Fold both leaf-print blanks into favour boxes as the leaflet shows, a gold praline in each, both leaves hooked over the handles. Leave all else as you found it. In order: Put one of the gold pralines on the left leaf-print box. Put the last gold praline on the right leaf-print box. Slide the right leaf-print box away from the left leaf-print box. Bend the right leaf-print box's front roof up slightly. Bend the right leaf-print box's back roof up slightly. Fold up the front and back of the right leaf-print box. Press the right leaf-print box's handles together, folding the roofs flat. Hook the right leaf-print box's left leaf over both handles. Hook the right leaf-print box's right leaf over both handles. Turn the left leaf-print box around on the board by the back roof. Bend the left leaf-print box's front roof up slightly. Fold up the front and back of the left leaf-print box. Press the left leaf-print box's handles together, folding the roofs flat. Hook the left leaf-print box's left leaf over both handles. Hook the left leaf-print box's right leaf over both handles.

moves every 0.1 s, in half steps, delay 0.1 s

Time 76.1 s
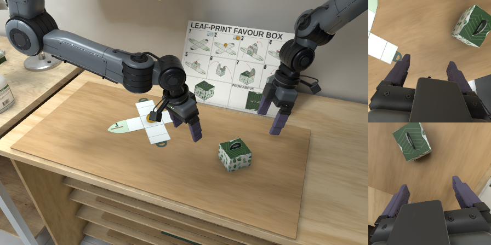C539 R556652431478597491492508599094e612529409 L498655430518598511568496427080e402579434

R439500482495530496500e488522513 L459514573495464503500e471492477
R441500480495532496500 L459516573495466503500e477494472
R439498480493532494500 L457516573493466502500e485494466
R441498480493530494500 L458514569493464502500e495496463
R439498480493530496500 L459514573495464503500
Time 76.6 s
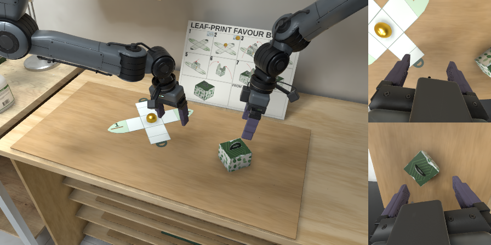C539 R541652426481598491519512597094e609534411 L487659449512599510587494451080e396577427

R441498480493532494500 L460514571494466505500
R439498482493532494500 L457514573494466505500
R439500480493530496500 L457514573495464503500
R441500480493530496500 L458514571495464503500
R439500480493532494500 L458514571495464503500
